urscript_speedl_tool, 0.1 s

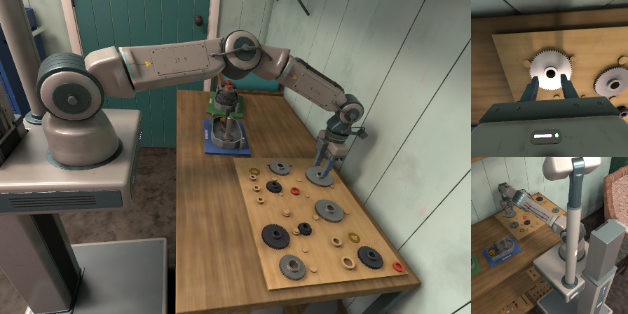R 370 509 683, -1 100 0, 21 0 -98, 44. Base. Camera 1341, 9 59 80, 99 -15 0

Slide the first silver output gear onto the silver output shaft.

speedl(in_tool([0.000, 0.000, 0.000, 0.00, 0.00, 0.00]), a=5)
rq_move(152)
set_base([0.000, 0.000, 0.00])
